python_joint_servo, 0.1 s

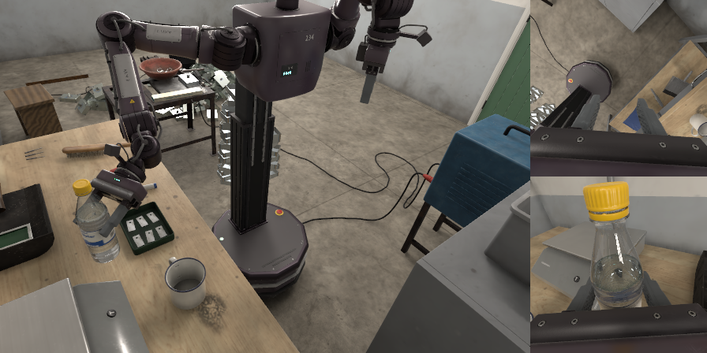R joints 72 120 -105 113 6 -47 107, 352 -720 162, 50 -80 -35, -85 -53 0, 61. L joints 158 -10 -137 80 -33 74 -134, 469 -59 376, 0 0 -100, 56 -83 0, 54. Torso joints 786. Camera 951 -723 718, -62 47 -63, 57 82 6
right.servo_j([1.249, 2.094, -1.836, 1.980, 0.110, -0.818, 1.868])
right.gripper.move(0.061)
left.servo_j([2.751, -0.172, -2.384, 1.405, -0.571, 1.295, -2.334])
left.gripper.move(0.054)
torso.move(0.786)

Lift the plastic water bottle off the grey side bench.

right.servo_j([1.303, 2.158, -1.734, 2.057, -0.048, -0.825, 1.888])
right.gripper.move(0.060)
left.servo_j([2.750, -0.173, -2.386, 1.402, -0.570, 1.295, -2.335])
